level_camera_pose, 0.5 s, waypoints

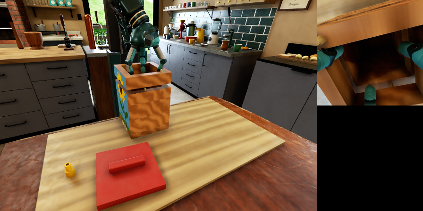R -45 166 544, 0 100 1, -95 0 31, 88, tips 0 -51 154, 46 27 156, -46 27 156. Base. Camera 400, 1 48 88, 100 -3 0
R489542386500600501405500531088t500500500i500500500m500500500 B500500500

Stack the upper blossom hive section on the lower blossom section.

R489543386501600499405501531148t500454488i549528479m451528479
